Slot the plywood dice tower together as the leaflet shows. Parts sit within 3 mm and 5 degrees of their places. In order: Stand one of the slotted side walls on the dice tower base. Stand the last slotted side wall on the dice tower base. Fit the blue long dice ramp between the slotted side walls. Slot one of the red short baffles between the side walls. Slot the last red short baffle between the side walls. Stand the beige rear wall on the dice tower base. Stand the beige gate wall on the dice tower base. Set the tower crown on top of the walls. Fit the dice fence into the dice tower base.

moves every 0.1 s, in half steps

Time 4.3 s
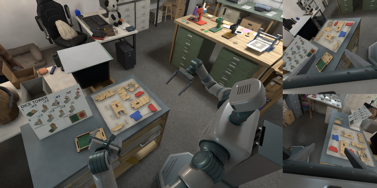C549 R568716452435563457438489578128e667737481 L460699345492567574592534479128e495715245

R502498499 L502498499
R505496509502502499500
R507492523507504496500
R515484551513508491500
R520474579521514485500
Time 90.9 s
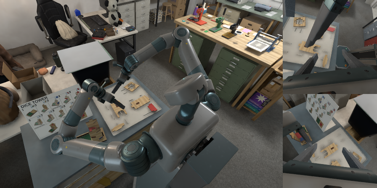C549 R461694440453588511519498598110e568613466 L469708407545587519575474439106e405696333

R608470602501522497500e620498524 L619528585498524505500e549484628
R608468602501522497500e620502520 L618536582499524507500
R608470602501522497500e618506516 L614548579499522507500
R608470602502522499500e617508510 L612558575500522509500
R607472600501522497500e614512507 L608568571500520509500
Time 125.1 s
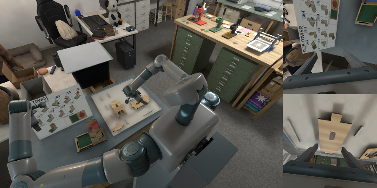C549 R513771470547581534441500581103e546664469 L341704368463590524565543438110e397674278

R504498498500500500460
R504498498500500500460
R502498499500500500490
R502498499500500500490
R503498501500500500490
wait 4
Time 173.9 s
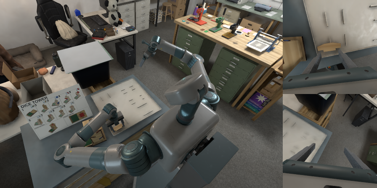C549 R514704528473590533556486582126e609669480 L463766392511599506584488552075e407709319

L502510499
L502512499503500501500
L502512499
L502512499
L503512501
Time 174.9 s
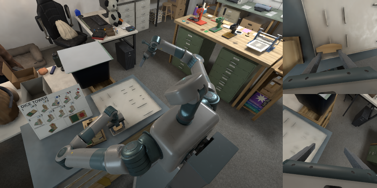C549 R514704528473590533556486582126e609669480 L464771392510599508584487553075e408712318

L501510497
R501498497 L502510499
hold
hold
hold
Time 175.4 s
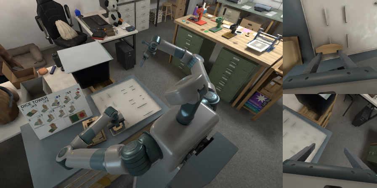C549 R514704528473590533556486582126e609669480 L464773392510599507584487553075e409713318

L501500497500500500460
L501500497500500500460
L499498498500500500460
L499498498500500500490
L499498498500500500490
L501498497500500500490
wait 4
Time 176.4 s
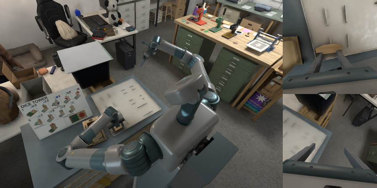C549 R514704528473590533556486582126e609669480 L464773392510599507584488553059e409713318

L500488500
L502476499e492484506
L502452499500502500500
L503428496500506500500
L504402494501512502500
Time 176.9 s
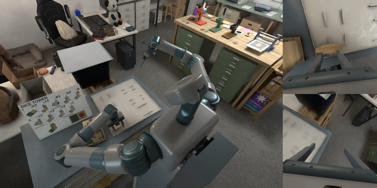C549 R514704528473590533556486582126e609669480 L464765392510599507585488551059e407709319

L501380493501518502500
L499366489499524503500
L495360485499528503500
L485358479499534503500e471406522
L473360473499538503500e464382505
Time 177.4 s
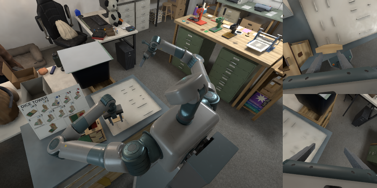C549 R514704528473590533556486582126e609669480 L463738390509599506593489535059e402695325

L458364465499542503500e461376481
L445372458499544503500e463384458
L427388449499546503500e467386431
Re496498502 L413402443500546504500e476406413
L397424438500546504500e482432399
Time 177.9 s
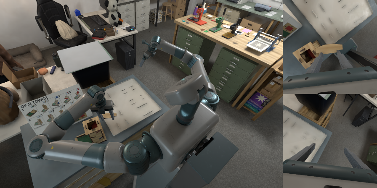C549 R514704528473590533556486582126e609670480 L449715382508600504600492504059e395672316

L386442435500546504500
L377464435500546504500
L373482435500544504500
L370500434500540504500
L370512434501538506500
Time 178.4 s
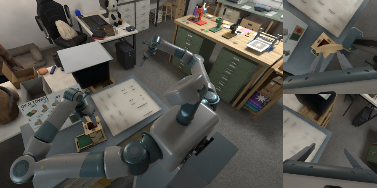C549 R514704528473590533556486582126e609669480 L424710369507600502596494474059e394666292

L371522436501536506500
L370528438499534507500
L371536440500532504500
L374542441500530504500
L374548441500528504500e515498441
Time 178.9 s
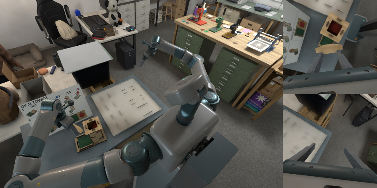C549 R514704528473590533556486582126e609669480 L398717357505600501588496453059e397667274

L376552442501526506500
L377556444501524506500
L382560443500524504500
L383566443500524504500
L384572444500522504500
